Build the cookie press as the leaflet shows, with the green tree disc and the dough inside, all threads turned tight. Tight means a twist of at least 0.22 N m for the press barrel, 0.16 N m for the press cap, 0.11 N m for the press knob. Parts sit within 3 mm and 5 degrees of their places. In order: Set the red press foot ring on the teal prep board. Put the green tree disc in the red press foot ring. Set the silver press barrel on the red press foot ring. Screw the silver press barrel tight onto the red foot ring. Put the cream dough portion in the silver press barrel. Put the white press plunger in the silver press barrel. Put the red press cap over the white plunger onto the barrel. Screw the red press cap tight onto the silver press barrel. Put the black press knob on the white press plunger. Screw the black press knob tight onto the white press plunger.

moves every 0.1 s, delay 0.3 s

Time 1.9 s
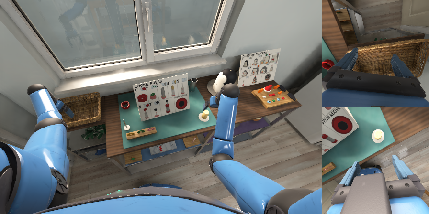C554 R580667367502596526600500492094e563644282 L345682367500600500400500508094e397614308

B528492532
B530491534
B531491536
B531491538
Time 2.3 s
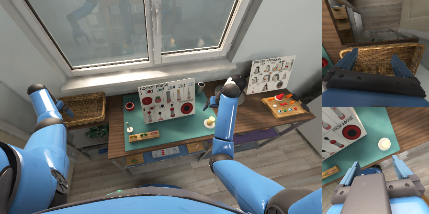C554 R580667367502597526600500492094e563644281 L345682366500600500400500508094e397614307

B532491537
B531491535
B529492534
B526492531
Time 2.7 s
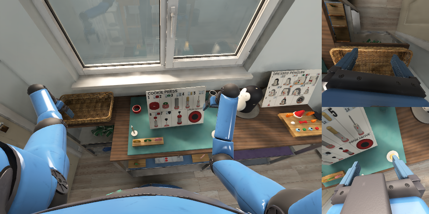C554 R580667367502597526600500492094e563644281 L345682366500600500400500508094e397614307

B522493526
B518494522
B514496517
B509497510
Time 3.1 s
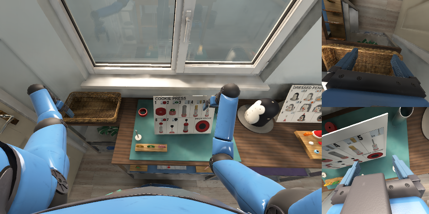C554 R580667367502597526600500492094e563644280 L345683366500600500400500508094e397613306

B504499504
hold
hold
hold
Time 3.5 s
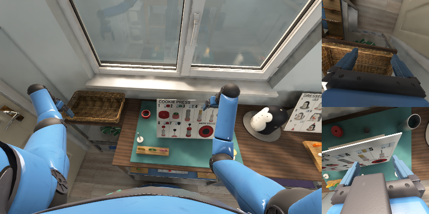C554 R580667367503597526600499492094e563644280 L345683366500600500400500508094e397613306

hold
hold
L516499506
L534497512
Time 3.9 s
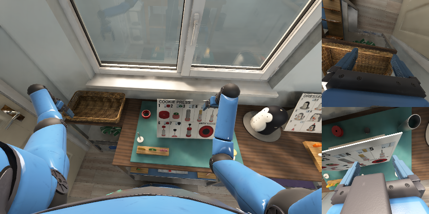C554 R580667367502597526600500492094e563644281 L345682366500600500400500508094e397614307

L548498515
L556499517
L560501518
L559503518502501499500
